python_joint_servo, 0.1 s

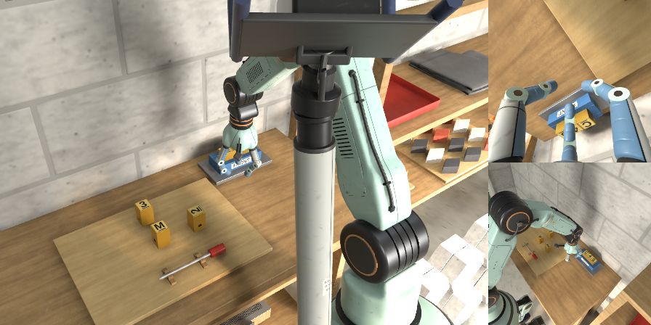R joints 1 18 108 0 40 -24, 454 -5 89, 6 0 -100, 92 39 5, 43, tips 0 -30 147, 26 15 147, -25 15 147. Torso joints 209. Base. Camera -377 557 904, 64 -45 -62, -56 -83 3
arm.servo_j([0.011, 0.315, 1.890, 0.003, 0.698, -0.418])
arm.gripper.move(0.043)
arm.move_thumb(0.000, -0.030, 0.147)
arm.move_index(0.026, 0.015, 0.147)
arm.move_middle(-0.025, 0.015, 0.147)
torso.move(0.209)
base.move(0.000, 0.000, 0.000)

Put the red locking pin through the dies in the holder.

arm.servo_j([-0.077, 0.261, 2.012, -0.021, 0.647, -0.409])
arm.gripper.move(0.044)
arm.move_thumb(0.000, -0.030, 0.146)
arm.move_middle(-0.026, 0.015, 0.147)
base.move(0.000, 0.000, 0.001)
